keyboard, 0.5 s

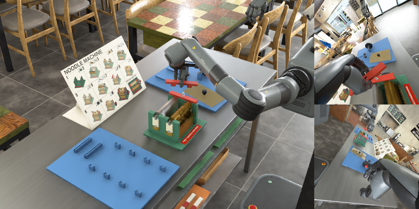R 535 894 2004, 1 100 1, -82 1 -57, 31, tips 17 23 123, 26 70 125, 6 70 125, -15 70 121. L 106 939 1451, -1 100 1, -21 1 -98, 17, tips 17 -32 123, 25 -66 124, 6 -65 123, -14 -64 121. Base. Camera 1172, 0 59 81, 100 0 0

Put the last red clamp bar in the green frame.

L> a63 f6 s91 e17 x15 middle 0 1 0
